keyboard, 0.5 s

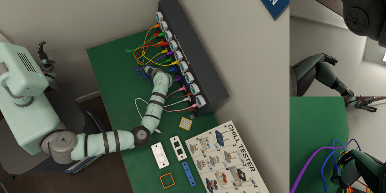R 43 1053 513, 28 77 58, -90 0 43, 3, tips 14 27 91, 16 48 93, 6 38 53. L -476 892 518, 71 -69 -10, 43 54 -72, 81, tips 13 10 103, 18 -89 104, 3 -90 105. Base. Camera 1875, 0 95 31, 100 0 0

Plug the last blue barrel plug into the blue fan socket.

R> d24 r38 s60 e11 x3
